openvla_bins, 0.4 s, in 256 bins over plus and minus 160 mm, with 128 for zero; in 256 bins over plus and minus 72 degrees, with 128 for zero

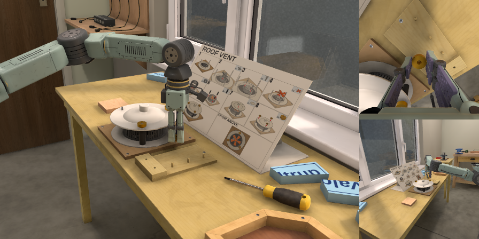R -6 43 1098, -1 92 40, -20 39 -90, 28. Base. Camera 568, 1 -92 -40

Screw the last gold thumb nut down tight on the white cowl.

90 79 152 129 63 99 34 128 128 128
